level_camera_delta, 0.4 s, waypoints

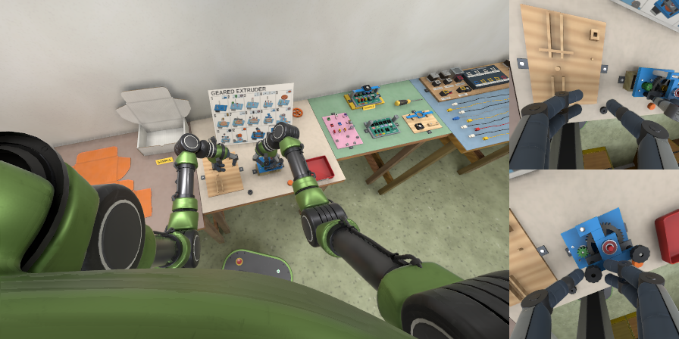R 54 846 457, 6 100 0, 100 -6 -7, 28, tips 0 -23 145, 12 22 146, -12 22 146. L -118 828 435, 24 97 6, 94 -24 24, 33, tips 0 26 146, 12 -24 146, -12 -25 146. Base. Head 13 63. Camera 964, 0 89 45, 100 0 0

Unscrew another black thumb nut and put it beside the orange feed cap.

R500501501501613501498t500502500i500498500m500498500 Lt500500500i500501500m500501500 B500500500
